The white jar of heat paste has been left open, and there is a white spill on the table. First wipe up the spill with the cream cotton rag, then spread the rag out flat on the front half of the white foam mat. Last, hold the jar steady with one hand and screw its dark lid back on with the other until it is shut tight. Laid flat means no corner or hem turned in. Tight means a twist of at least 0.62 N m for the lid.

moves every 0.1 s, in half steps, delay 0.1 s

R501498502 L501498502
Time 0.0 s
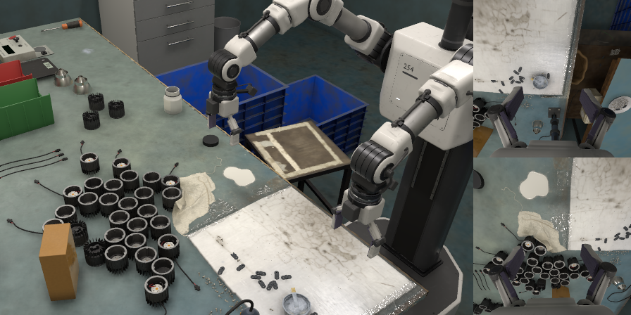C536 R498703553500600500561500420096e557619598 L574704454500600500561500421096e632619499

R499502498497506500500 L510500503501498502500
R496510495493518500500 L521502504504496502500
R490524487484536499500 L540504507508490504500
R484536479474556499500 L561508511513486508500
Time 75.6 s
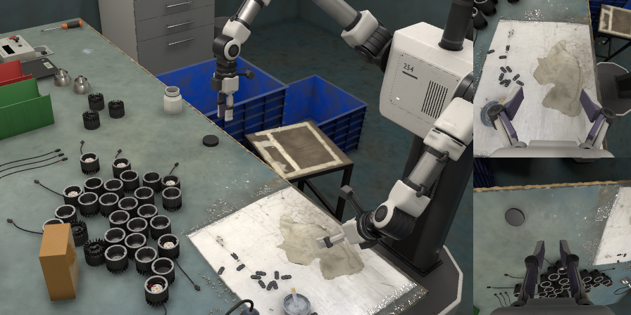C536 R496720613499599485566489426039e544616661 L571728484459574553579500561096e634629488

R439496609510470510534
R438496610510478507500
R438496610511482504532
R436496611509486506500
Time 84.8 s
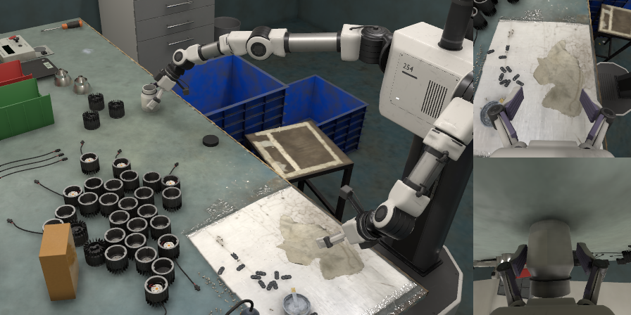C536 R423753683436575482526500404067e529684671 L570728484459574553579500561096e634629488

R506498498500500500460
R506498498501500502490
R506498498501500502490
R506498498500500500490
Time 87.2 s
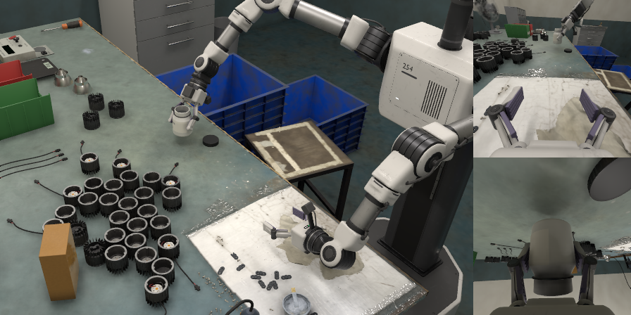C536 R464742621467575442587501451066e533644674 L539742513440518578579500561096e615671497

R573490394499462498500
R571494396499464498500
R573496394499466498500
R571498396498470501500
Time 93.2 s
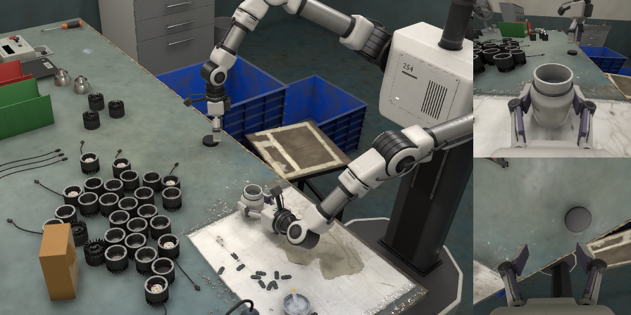C536 R491745621505600496490504599083e534631651 L521749536440517578579500561065e608685514

R477516565506460511500 L504498499500500500490
R487508540506476508500 L504498499500500500490
R495502516504490505500
hold
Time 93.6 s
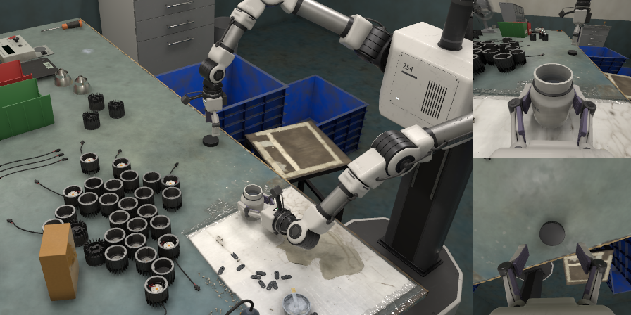C536 R487747630500600499470501595083e533634659 L521749536440517578579500561065e608685513

R503498500
hold
hold
hold
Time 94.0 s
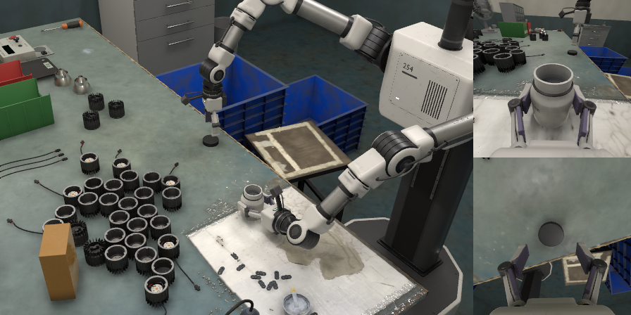C536 R487747630500600499470501595083e533634658 L521749536440517578579500561065e608685513

hold
hold
R503498500
hold
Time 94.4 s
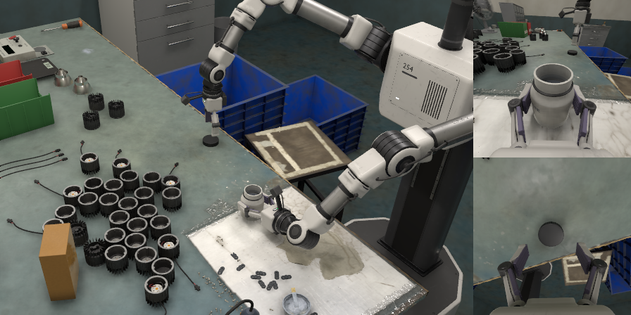C536 R487748630500600500470501595083e533634658 L521749536440517578579500561065e608685514

hold
hold
R502504499
R500514500
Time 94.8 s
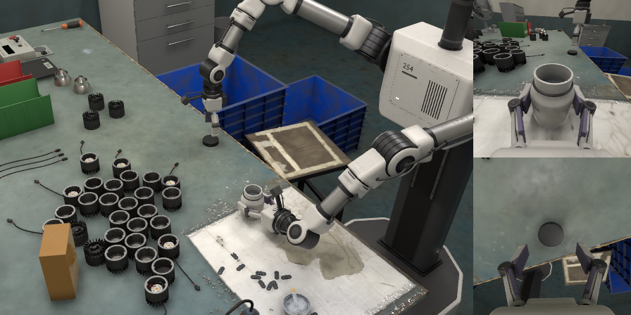C536 R487748630500600499470501595083e533634658 L521749536440517578579500561065e608685513

R497524500
R499532498
R502534499
R503532500
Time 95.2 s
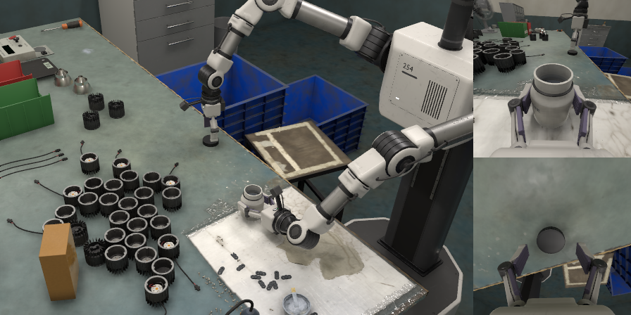C536 R486755630501600500470500595083e531639654 L521749536440517578579500561065e608685513

R503526500
R503518500
R503508500
R503502500
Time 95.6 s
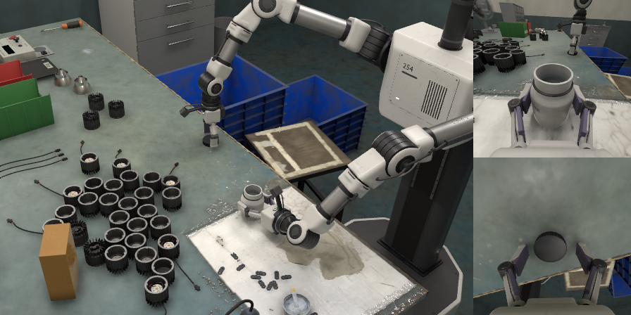C536 R486760630500600500470501595083e529642652 L521749536440517578579500561065e608685513

hold
hold
hold
R503496500500500500460
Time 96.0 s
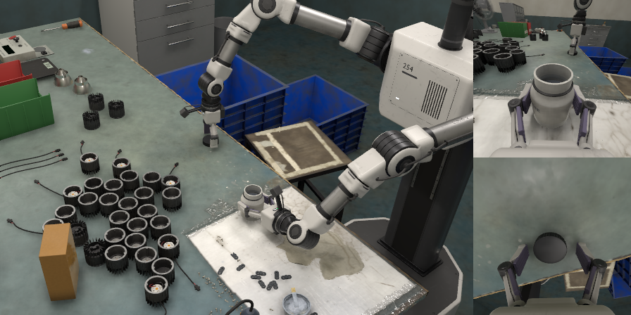C536 R486760630500600499470501595083e529642652 L521749536440517578579500561065e608685513

R503496500500500500460
R503496500500500500460
R504498499501500502460
R504498499501500502490
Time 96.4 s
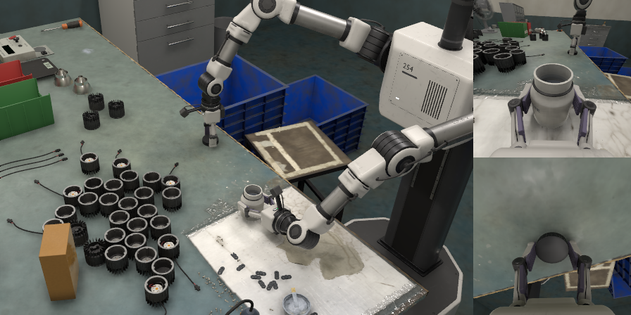C536 R486760630500600500470500595056e529642652 L521749536440517578579500561065e608685513

R504498499500500500490
R503498500500500500490
hold
hold
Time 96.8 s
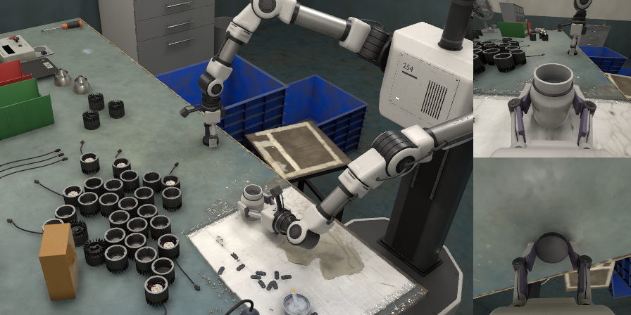C536 R486760630500600500470500595056e529642652 L521749536440517578579500561065e608685514

hold
hold
R505484496
R508470487
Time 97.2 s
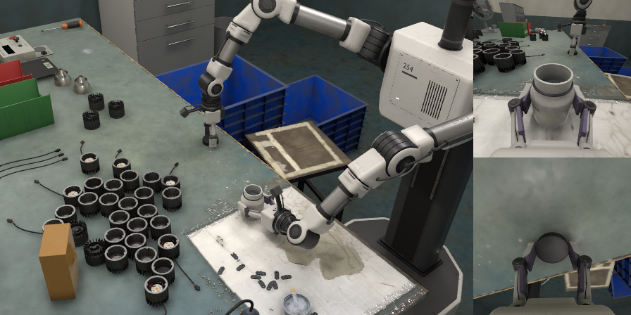C536 R486759630500600500470500595056e530641652 L521749536440517578579500561065e608685513

R514450472
R521438454
R529438433
R536448412
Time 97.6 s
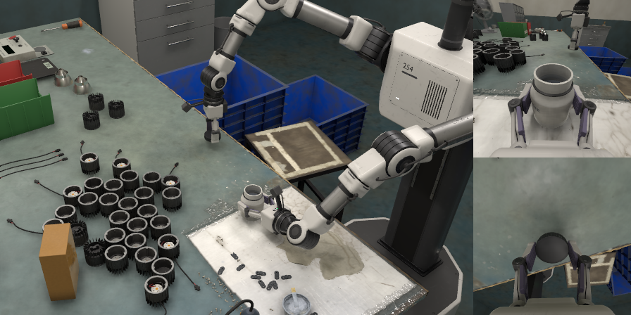C536 R490748621499600500470500595056e533632648 L521749536440517578579500561065e608685513

R543460397
R545468391
R544470386
R545470388
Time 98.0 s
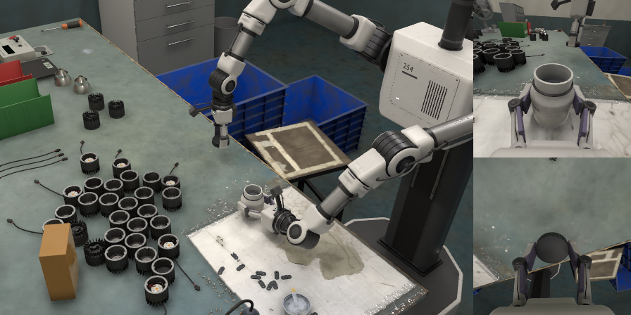C536 R498741598499600501470499595056e539624627 L521749536440517578579500561065e608685514

R547468387
R546468385
R544470386
R544472386
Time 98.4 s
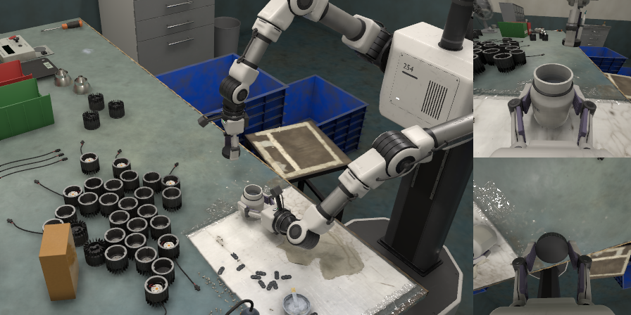C536 R507734575499600501470499595056e550621605 L521749536440517578579500561065e608685514

R543474392
R540480397
R535490408
R533498415
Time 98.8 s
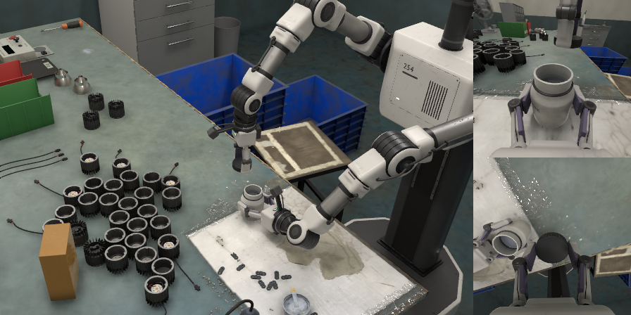C536 R514730553499600501470499595056e561622590 L521749536440517578579500561065e608685514

R530504427
R527506437
R521508451
R517508462
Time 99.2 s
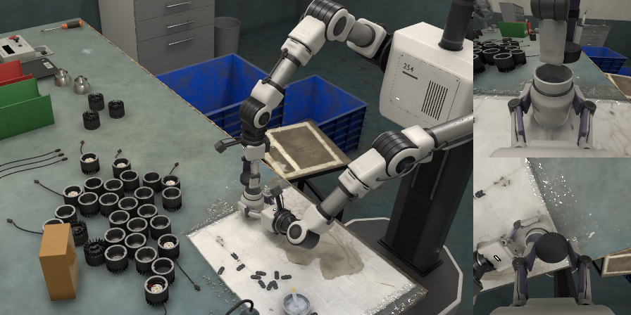C536 R520732540500600501470499595056e566627581 L521749536440517578579500561065e607685514

R509506476
R506504485
hold
hold
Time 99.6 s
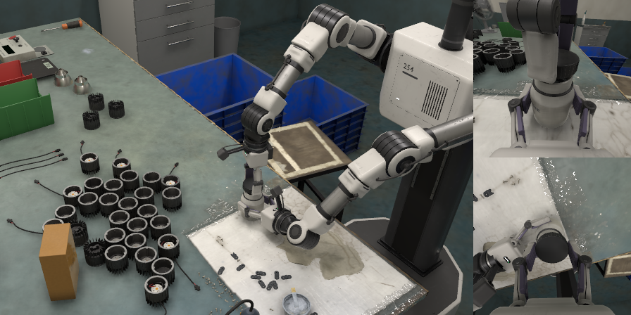C536 R521733536500600500470500595056e567629579 L521749536440517578579500561065e608685514

R503498500
hold
hold
hold
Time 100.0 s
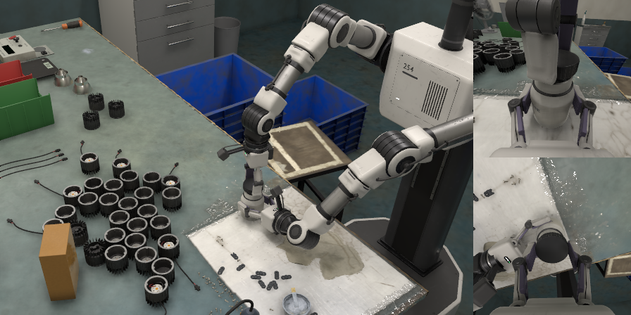C536 R521733536500600500470500595056e567629579 L521749536440517578579500561065e608685514

R501498502
hold
hold
hold
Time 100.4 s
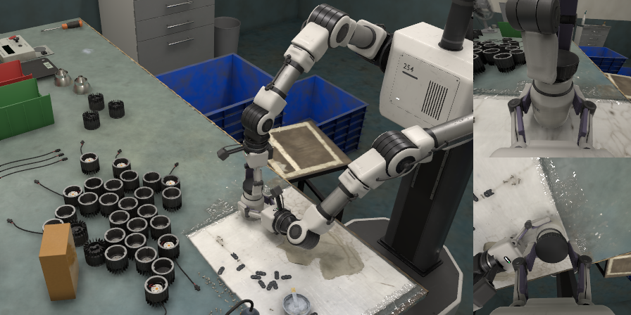C536 R521733536500600500470500595056e567629579 L521749536440517578579500561065e608685514

R503500500
R505504496
R506508495
R505508496
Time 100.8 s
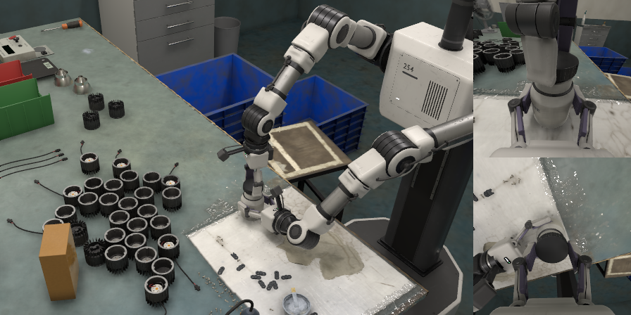C536 R521734536500600500470500595056e567630578 L521749536440517578579500561065e608685514

R502508499
R501508502
R501510502
R503508500
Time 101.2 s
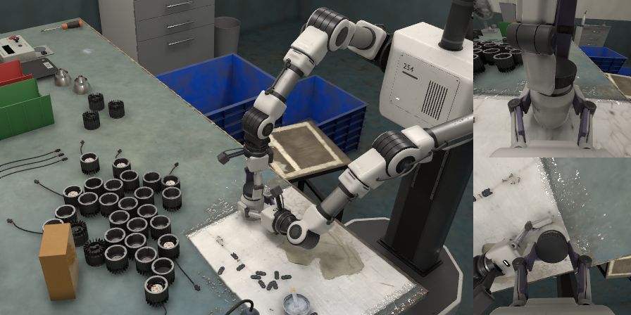C536 R521736535500600500470500595056e566632578 L521749536440517578579500561065e608685514

R503506500
R501498502
hold
hold
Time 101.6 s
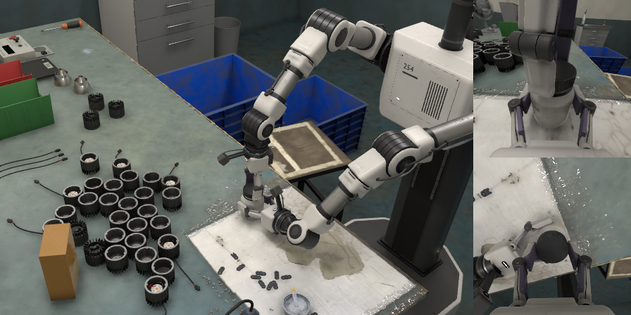C536 R521736535500600500470500595056e566632578 L521749536440518578579500561065e607685514

hold
hold
hold
R501498502500506500500
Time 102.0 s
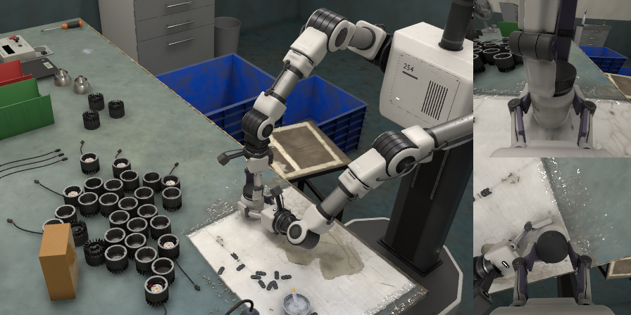C536 R521736535500600500470500595056e566632578 L521749536440518578579500561065e607685514

R501500502500528500500
R501502502500554500500
R503504500500582500500
R503504500500602500500
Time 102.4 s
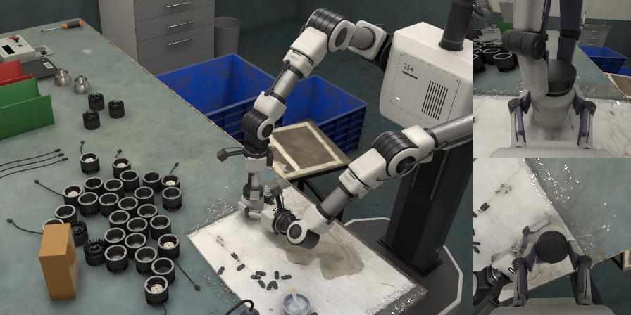C536 R521737535500600499506501600056e566632578 L521749536440518578579500561065e608685514

R501502502500610500500
R501502502500612500500
R501502502500610500500
R503502500500612500500
